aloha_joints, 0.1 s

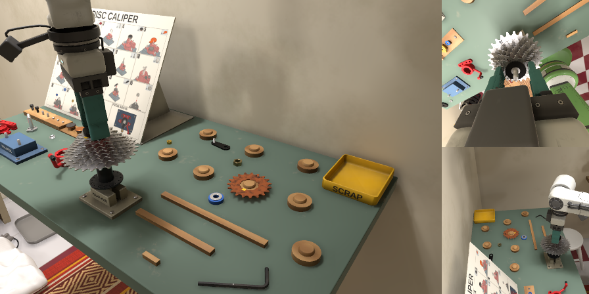R joints -105 69 103 121 -66 -90 -6, 580 206 153, 0 0 -100, -23 -97 0, 49. Torso joints 545. Base. Camera 363 -317 395, 60 63 -48, 71 -70 -2
[-1.826, 1.209, 1.792, 2.120, -1.150, -1.578, -0.097, 0.52, 0.545, 0.000, 0.000, 0.000]

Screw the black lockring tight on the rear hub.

[-1.855, 1.117, 1.740, 2.124, -1.098, -1.670, -0.588, 0.52, 0.545, 0.000, 0.000, 0.000]
